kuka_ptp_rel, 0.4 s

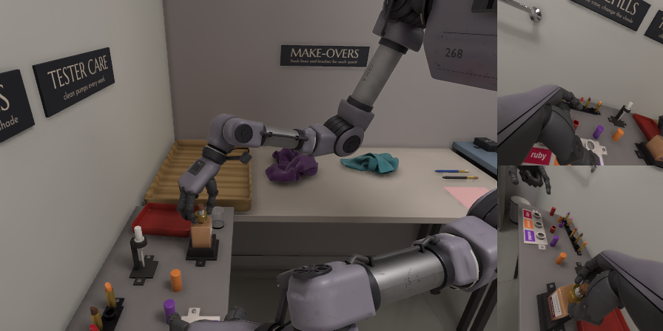R joints 11 10 94 23 -70 -19, 538 -297 117, -1 1 -100, 94 34 0, 34, tips 15 22 124, 23 71 126, 5 71 125, -12 41 61, -27 39 55. L joints 28 -6 64 51 -59 -1, 623 26 147, -11 -81 -58, -99 14 0, 54, tips 15 0 124, 25 -93 126, 5 -43 74, -11 -40 66, -27 -38 59. Torso joints 639. Base. Camera 710 364 574, -38 -82 -43, -91 41 2

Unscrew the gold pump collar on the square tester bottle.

R: PTP_REL {A1 0.86, A2 -12.20, A3 -6.11, A4 -40.92, A5 0.39, A6 48.55}
R: GRIP(33.5)
R: SET_ring({ring_x 0.1, ring_y -0.6, ring_z 2.9})
R: SET_little({little_x 0.4, little_y -1.2, little_z 2.8})
L: PTP_REL {A1 0.03, A2 -0.05, A3 -0.06, A4 -0.01, A5 0.04, A6 -0.01}
